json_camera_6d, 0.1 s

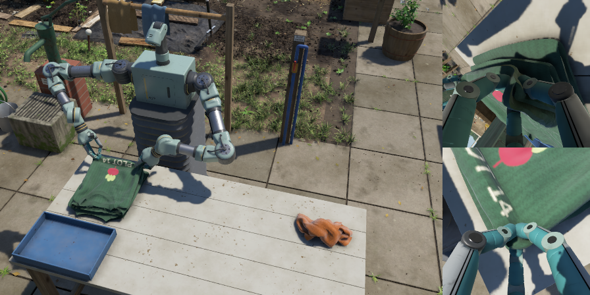R -631 47 2070, 41 87 27, -89 45 -6, 1, tips 0 -6 146, 5 2 147, -13 7 147. L -408 89 2032, -63 43 64, 72 64 28, 7, tips 0 9 146, 11 -8 146, -8 -9 148. Base. Camera 1523, 1 -73 -68
{"right": {"position": [-0.631, 0.047, 2.070], "rotation": [0.174, 0.215, -0.961, -0.893, 0.446, -0.062], "gripper": 0.001, "thumb": [0.000, -0.006, 0.146], "index": [0.005, 0.002, 0.147], "middle": [-0.013, 0.007, 0.147]}, "left": {"position": [-0.408, 0.089, 2.032], "rotation": [0.290, -0.633, 0.718, 0.716, 0.641, 0.276], "gripper": 0.007, "thumb": [0.000, 0.009, 0.146], "index": [0.011, -0.008, 0.146], "middle": [-0.008, -0.009, 0.148]}, "base": [0.000, 0.000, 0.000]}

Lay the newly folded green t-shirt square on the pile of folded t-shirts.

{"right": {"position": [-0.634, 0.047, 2.073], "rotation": [0.175, 0.215, -0.961, -0.893, 0.445, -0.063], "gripper": 0.047, "thumb": [0.000, 0.025, 0.122], "index": [-0.033, -0.019, 0.106], "middle": [0.026, -0.015, 0.110]}, "left": {"position": [-0.410, 0.090, 2.033], "rotation": [0.290, -0.633, 0.718, 0.717, 0.641, 0.275], "gripper": 0.042, "thumb": [0.000, -0.024, 0.122], "index": [-0.025, 0.014, 0.111], "middle": [0.031, 0.017, 0.107]}, "base": [0.000, 0.000, 0.000]}
